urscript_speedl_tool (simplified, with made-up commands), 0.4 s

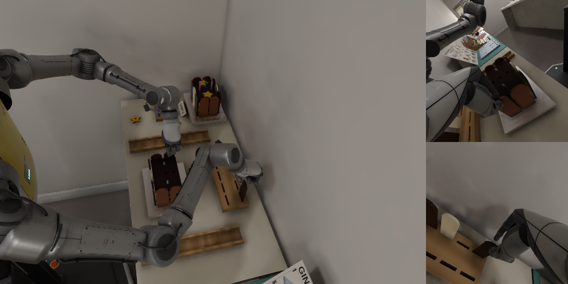R 199 952 638, 0 100 0, 97 0 25, 9, tips 16 33 135, 17 68 136, 7 47 80, -11 44 71. L -101 965 767, 0 100 -4, -24 4 97, 0, tips 17 -42 133, 18 -58 134, 7 -49 68, -11 -47 60. Base. Camera 1105, 6 75 65, 100 -8 0

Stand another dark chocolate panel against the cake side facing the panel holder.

right: speedl(in_tool([-0.001, 0.000, 0.026, 0.00, 0.00, 0.00]), a=5)
right: rq_move(255)
right: set_thumb([0.001, 0.024, -0.007])
right: set_index([0.003, -0.026, -0.007])
right: set_middle([0.000, 0.000, 0.000])
right: set_ring([0.002, 0.000, -0.003])
left: speedl(in_tool([0.000, 0.000, 0.001, 0.00, 0.00, 0.00]), a=5)
left: rq_move(255)
left: set_thumb([-0.004, 0.060, 0.026])
left: set_index([-0.011, -0.058, 0.029])
left: set_middle([0.000, 0.000, 0.000])
left: set_ring([0.000, 0.000, 0.000])
set_base([0.000, 0.000, 0.000])
